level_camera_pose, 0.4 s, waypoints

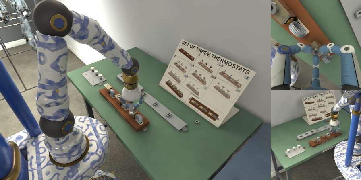R -27 643 611, 0 100 1, 85 0 -53, 22, tips 0 -19 133, 16 9 132, -17 9 132. Base. Camera 1559, -1 65 76, 100 2 0
R493661403500600501585500447022t500500500i500500500m500500500 B500500500

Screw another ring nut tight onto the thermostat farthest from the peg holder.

R493661403500600500596500528023i501501501m500500501
